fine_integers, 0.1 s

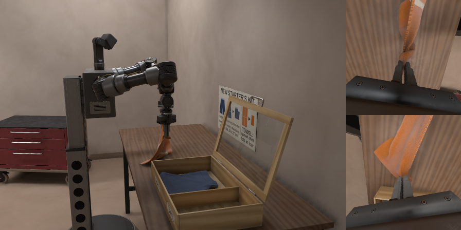R 426 -228 195, -2 1 -100, 92 38 -1, 3. L 496 146 217, -3 1 -100, -97 24 3, 7. Base. Camera 77 -2017 717, 21 95 -22, 98 -21 -1
42643,-22826,19475,-17326,-25979,58,344,49554,14621,21728,19202,-24624,-332,713,0,0,0

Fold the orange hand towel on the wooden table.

42268,-23654,22758,-16892,-26059,212,0,47530,15168,24912,19846,-23907,-526,611,0,0,-3
